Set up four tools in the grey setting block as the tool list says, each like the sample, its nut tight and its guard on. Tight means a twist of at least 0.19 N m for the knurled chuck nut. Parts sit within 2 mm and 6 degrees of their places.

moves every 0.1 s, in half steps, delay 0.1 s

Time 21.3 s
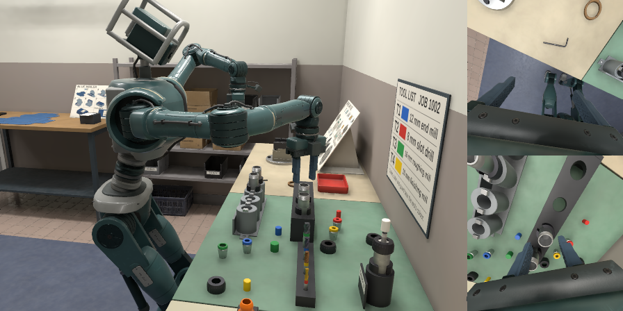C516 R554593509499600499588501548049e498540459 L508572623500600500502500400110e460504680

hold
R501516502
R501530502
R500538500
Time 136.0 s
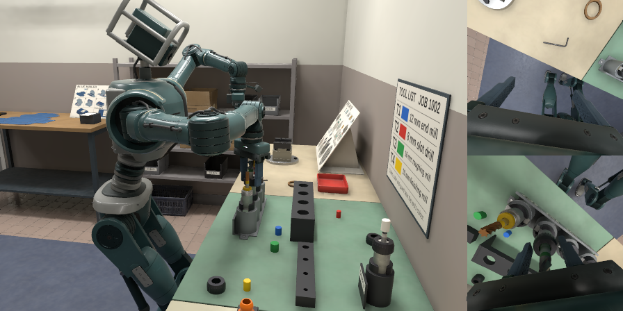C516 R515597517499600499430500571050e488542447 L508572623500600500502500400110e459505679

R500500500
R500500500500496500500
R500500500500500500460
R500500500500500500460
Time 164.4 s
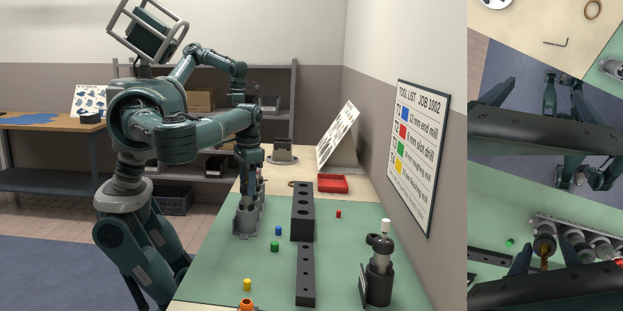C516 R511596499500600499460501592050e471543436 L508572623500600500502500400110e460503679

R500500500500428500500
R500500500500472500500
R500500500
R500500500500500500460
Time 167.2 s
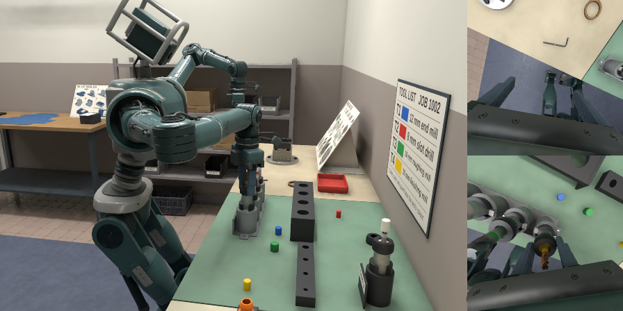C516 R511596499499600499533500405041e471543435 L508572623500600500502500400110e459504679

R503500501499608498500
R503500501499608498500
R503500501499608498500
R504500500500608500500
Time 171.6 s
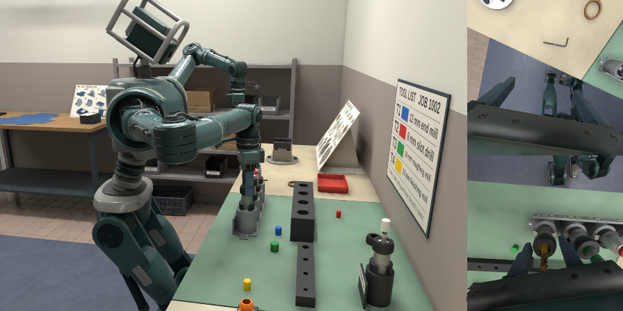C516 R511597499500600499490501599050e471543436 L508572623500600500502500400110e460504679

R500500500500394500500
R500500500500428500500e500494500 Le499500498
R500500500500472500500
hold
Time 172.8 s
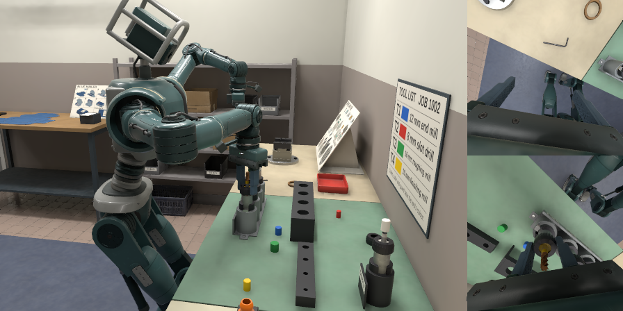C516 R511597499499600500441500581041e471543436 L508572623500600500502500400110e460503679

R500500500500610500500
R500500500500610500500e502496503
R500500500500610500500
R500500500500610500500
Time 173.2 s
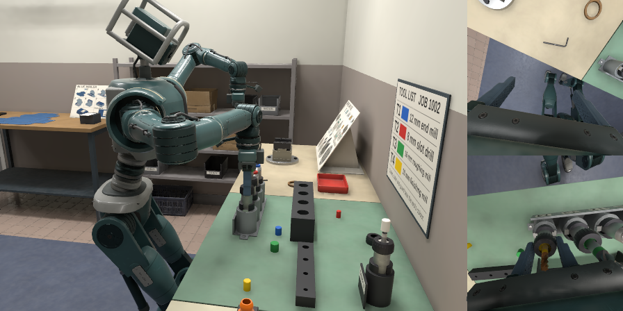C516 R511597499500600499518501598041e471543436 L508572623500600500502500400110e460504679

R501500502500610500500
R501500502500610500500e500492500
R501500502500612500500
R501500502500612500500
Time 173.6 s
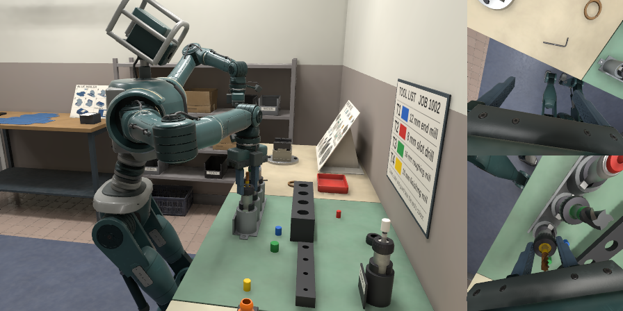C516 R511597498499600499585501553041e471543436 L508572623500600500502500400110e459504679

R501500502500610500500
R501500502502610499500
R501500502502610499500
R502500503500610500500e499492498
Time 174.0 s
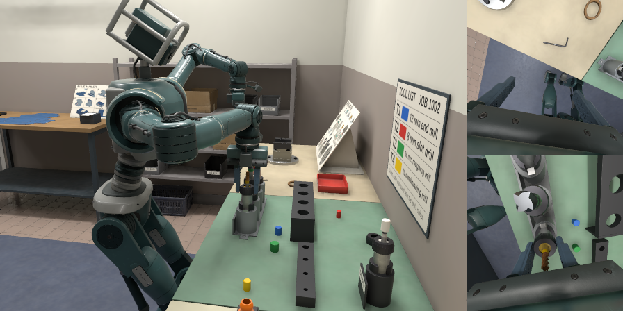C516 R511597498499600499596501473041e471543436 L508572623500600500502500400110e459504679

R502500503500610500500
R502500503500610500500
R503500501502612499500
R503500501501612497500
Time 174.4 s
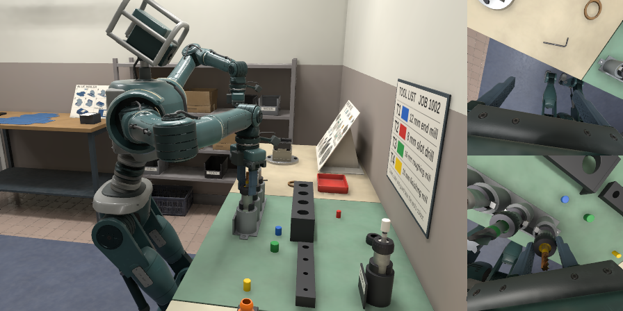C516 R511597499499600499546500411041e471542436 L508572623500600500502500400110e459504679

R503500501499608498500
R503500501500572500500
R503500501500530500500
hold
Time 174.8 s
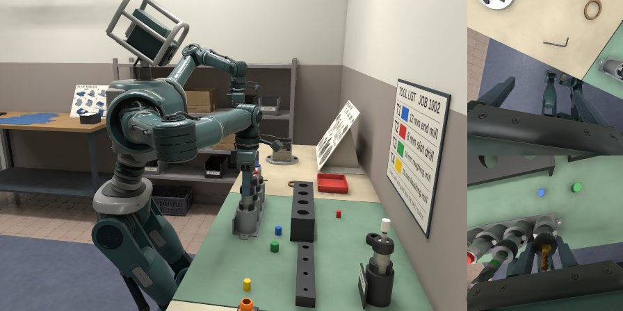C516 R511597499499600499484499401041e471543436 L508572623500600500502500400110e459504679

hold
R503500501500544500500e499492498
R503500501499586498500
R503500501499592498500
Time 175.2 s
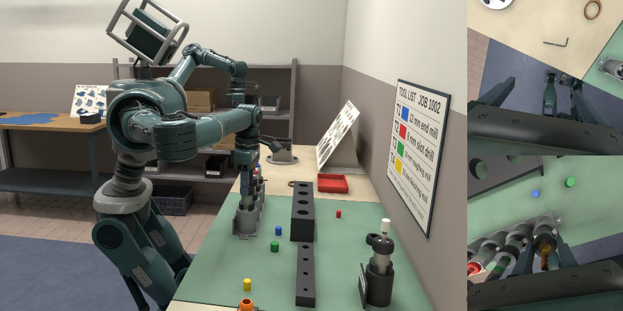C516 R511597499499600499461499408041e471542436 L508572623500600500502500400110e459504679

R503500501500578500500
R503500501500548500500
R503500501500520500500
hold
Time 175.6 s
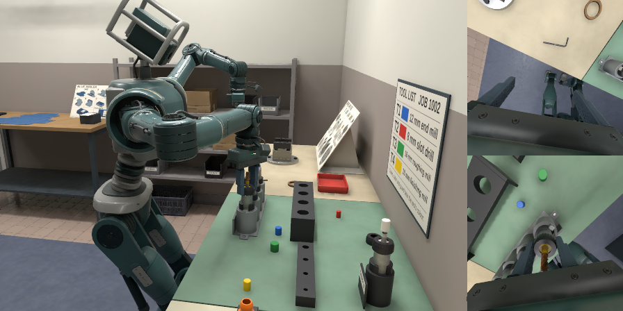C516 R511597499499600499425499434040e472542436 L508572623500600500502500400110e459504679

hold
R502500499500502500515
R502500499502502499511
hold
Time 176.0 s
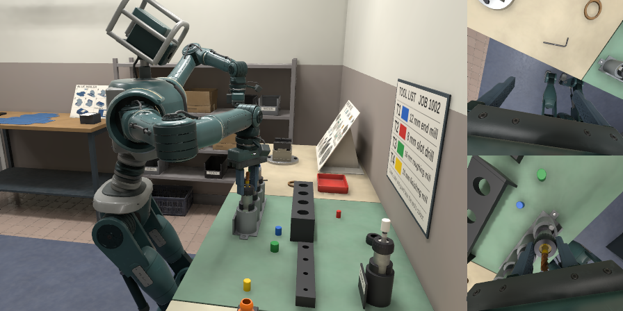C516 R511597499499600499424499435045e471542436 L508572623500600500502500400110e459504679

R498500501500500500500
hold
hold
hold
R500458500
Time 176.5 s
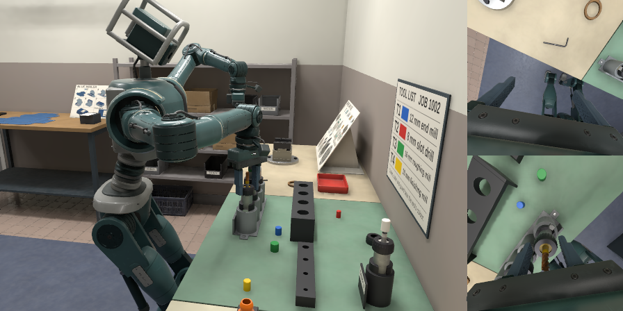C516 R511597499499600500424499435051e471542436 L508572623500600500502500400110e459504679

R500416500
R500400500
R500408500e504462507
R500444500e503474505
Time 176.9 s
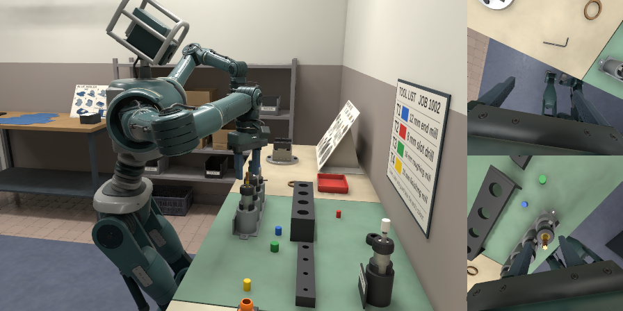C516 R511582499500600500424499436051e472538436 L508572623500600500502500400110e459504679

R500480500
hold
hold
B500500501
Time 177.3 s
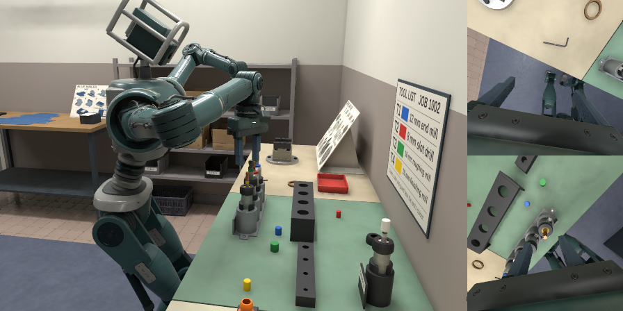C516 R511575499499600500424499436051e472535437 L508572623500600500502500400110e459504679

B498497509
B496491523
B493484539
B491479553
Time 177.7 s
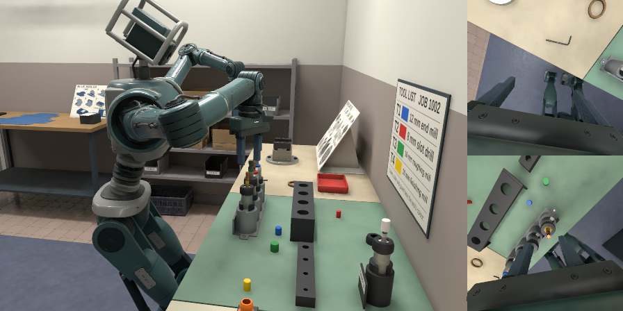C516 R513575501499600499427499432051e475535437 L504572624500600499506499400110e455504679

B490475563
B489473568
B489472569
B489474565
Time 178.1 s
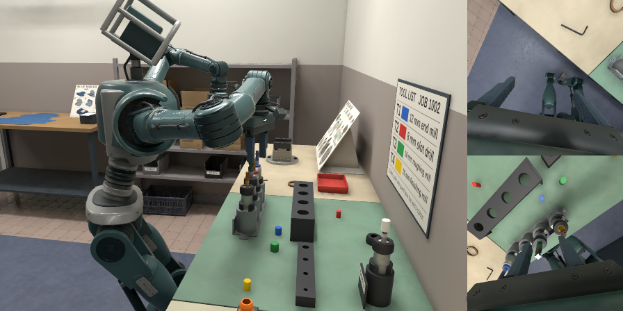C516 R519575508499600499441499419051e493535438 L486572627500600499525499403110e430504672

B490477558
B492482546
B495488532
B498494516
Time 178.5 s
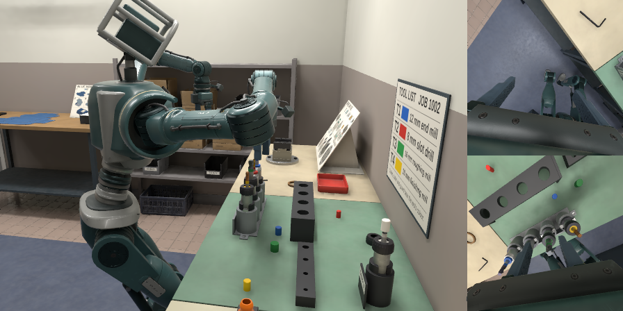C516 R523575514499600499455499411051e510535442 L471572627501600500541499409110e406504661

hold
hold
hold
hold
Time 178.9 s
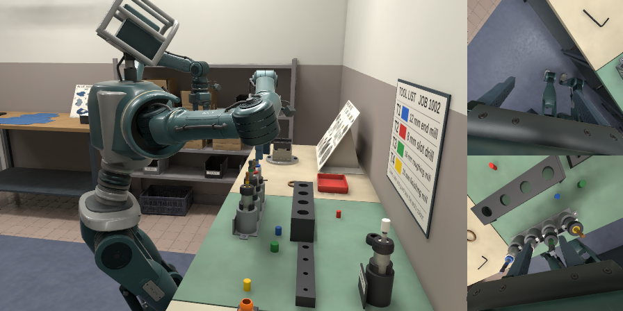C516 R524575515499600499456499410051e513535443 L470572627500600500542500409110e403504659

R512506486500492500507
R527514470500482500500
R539522456500472500500
R546526447500466500500
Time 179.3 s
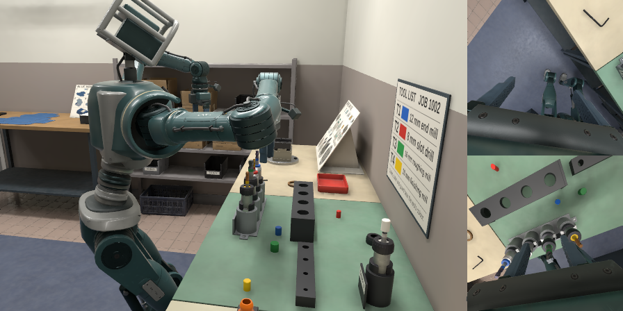C516 R526577512499600499462499407058e511536440 L470572627500600500542500409110e403504659

R548528444500464500500
R551526442500462500500
R551526442499462498500
R551528442499462498500
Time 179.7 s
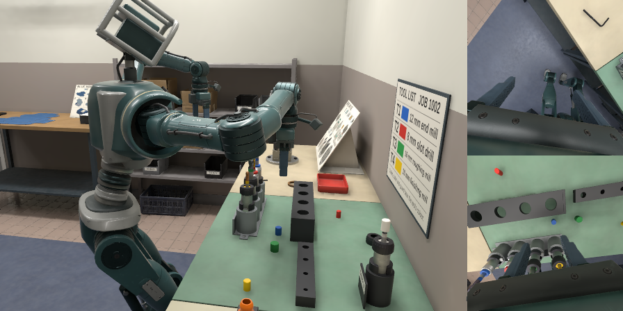C516 R538583498499600499492499400058e505541434 L470572627500600500542500409110e403504659

R551528442500462500500
R551528442500462500500
R551528442499462498500
R550528443501462497500
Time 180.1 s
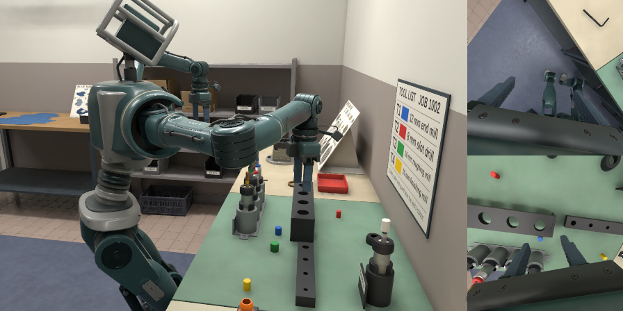C516 R549589486498600499520499402058e501543430 L470572627500600500542500409110e403504659

R550526443502464499500
R551526442500464500500
R551528442499462498500
R550530443499462498500
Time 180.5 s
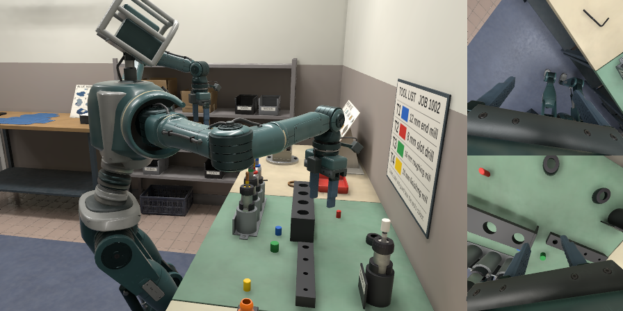C516 R560595473499600499546500411058e500545429 L470572627500600500542500409110e403504659

R550530443500462500500
R552530443500462500500e513496511 Le500500500
R551532442499462498500
R552532443501462497500
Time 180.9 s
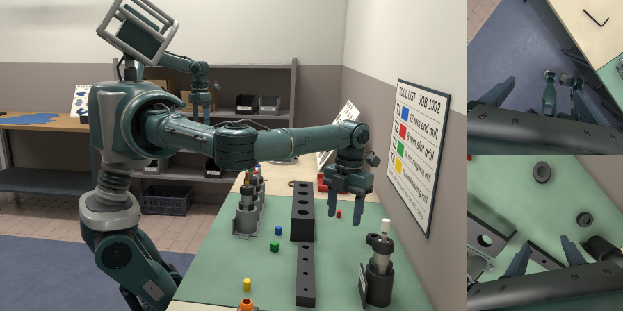C516 R571602460498600499569501428058e502545430 L470572627500600500542500409110e403504659

R550538443500462500500
R551540444499462498500
R551544444499464498500
R547546449499466498500
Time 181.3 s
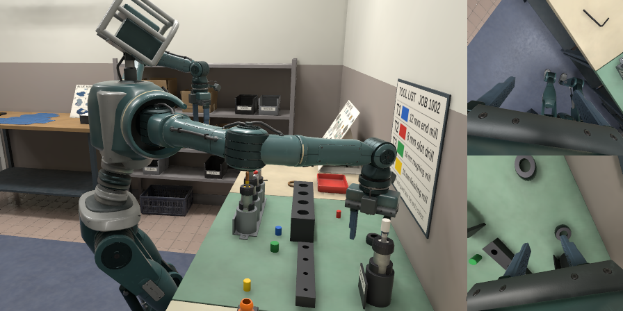C516 R582610447499600499587501450058e508547435 L470572627500600500542500409110e403504659

R532544467500476500500
R518538483500488500500
R508522493
hold
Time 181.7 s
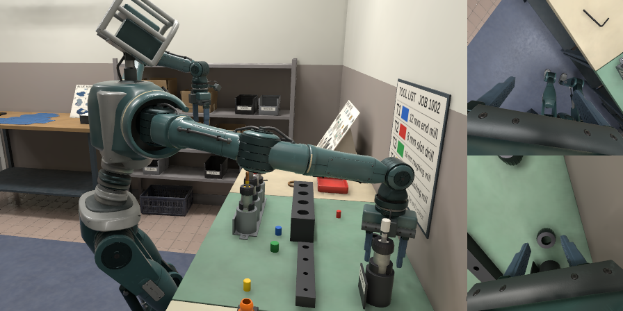C516 R587619440498600499593501463058e514551443 L470572627500600500542500409110e403504659

hold
hold
hold
R503516501
R502530499
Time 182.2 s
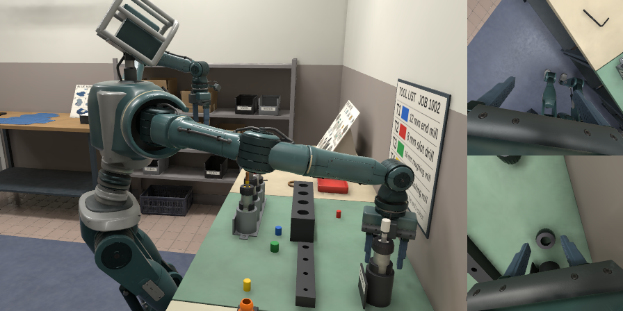C516 R588620440499600499593501463058e514551444 L470572627500600500542500409110e403504659

R500534500
R500526500
R500514500
hold
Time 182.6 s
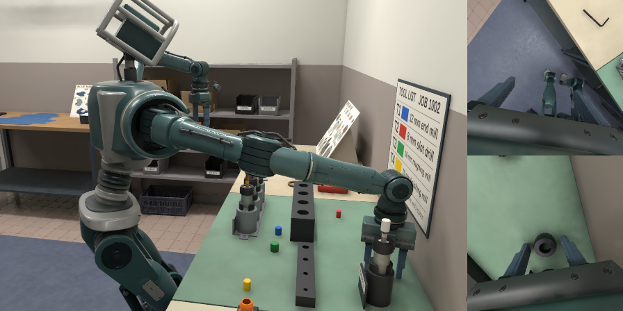C516 R588626440498600499593501463058e515554445 L470572627500600500542500409110e403504659

hold
R500500500500498500460
R500500500500498500460
R500500500500500500460
R500500500500500500460
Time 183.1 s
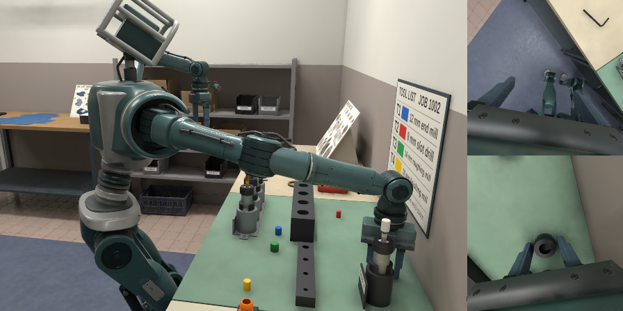C516 R588626440499600499593501464043e515554445 L470572627500600500542500409110e403504659

R500500500500500500490
R500500500500500500490
R500500500500500500490
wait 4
R497482507500498500500
R491464517500494500500
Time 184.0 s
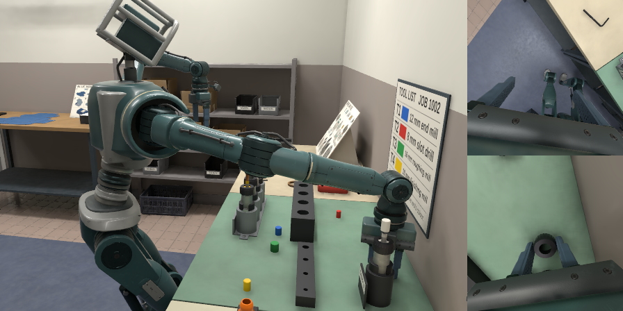C516 R588626440499600499593501464041e515554445 L470572627500600500542500409110e403504659

R478450537500486500500
R463448559502476499500
R455448573502470499500
R450452581500468500500
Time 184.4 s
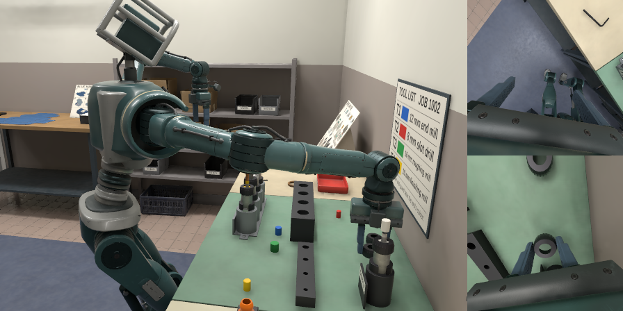C516 R582616450500600499597500477041e510549438 L470572627500600500542500409110e403504659

R451454585501466502500
R450456588501466502500
R449458586501466502500e495484496 Le500500500
R449458586501466502500
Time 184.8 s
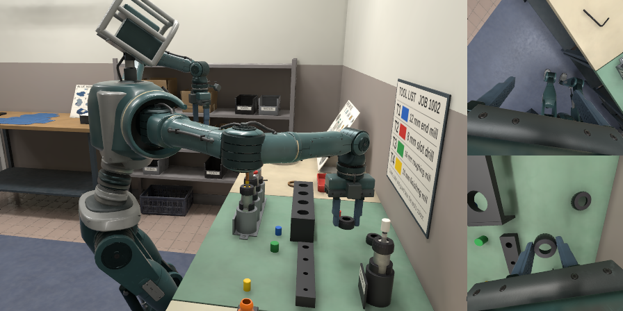C516 R571606469500600499600500502041e506547434 L470572627500600500542500409110e403504659

R449460586500464500500
R448462589500464500500
R448462589501466502500
R447462587501466502500
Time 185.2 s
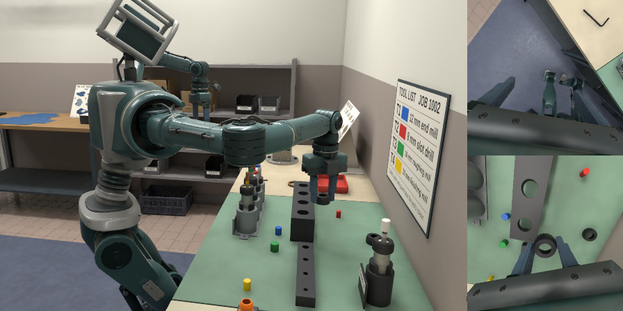C516 R560597487500600499596500528041e506544434 L470572627500600500542500409110e403504659

R449464586501464502500
R450464588500464500500
R450464588500466500500e533476543
R447464587500466500500
